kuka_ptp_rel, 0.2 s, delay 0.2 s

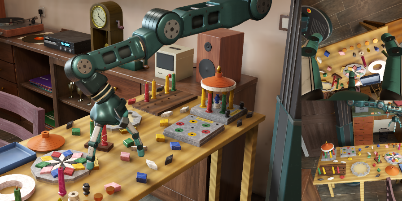R joints -37 78 3 24 -112 37, 486 361 1062, 2 2 -100, 100 4 2, 148, tips 0 -84 153, 73 42 153, -73 42 153. Torso joints 774. Base. Camera 326 1380 1615, 4 -93 -37, -100 -5 0

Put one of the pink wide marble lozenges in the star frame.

PTP_REL {A1 0.29, A2 -3.81, A3 5.65, A4 -5.17, A5 -0.24, A6 -9.76}
